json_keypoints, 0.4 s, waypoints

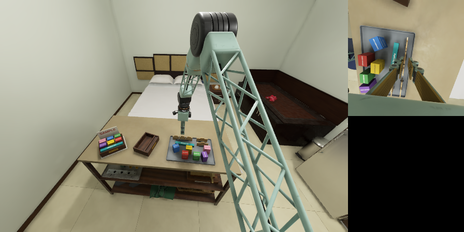R 806 202 919, -1 -2 -100, 100 -4 -1, 17. Camera 67 218 1665, 79 7 -62, 8 -100 0
{"arm": {"points": [807.1, 203.7, 1039.3, 787.2, 202.7, 919.5, 823.9, 201.2, 919.1]}}

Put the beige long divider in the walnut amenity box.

{"arm": {"points": [798.9, 199.1, 973.8, 781.4, 199.5, 853.6, 818.1, 198.4, 853.9]}}
